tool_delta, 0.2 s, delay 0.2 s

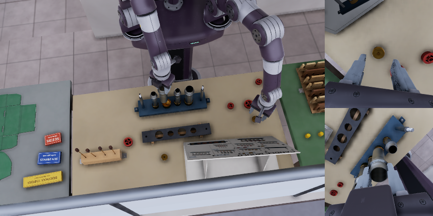R -58 1137 596, -1 100 1, -82 -2 57, 36. L 379 1303 531, 0 100 1, -79 0 61, 54. Base. Camera 2162, -5 91 40, 100 5 0

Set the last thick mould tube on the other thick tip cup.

R497501551501500506490 L500500500 B500500500
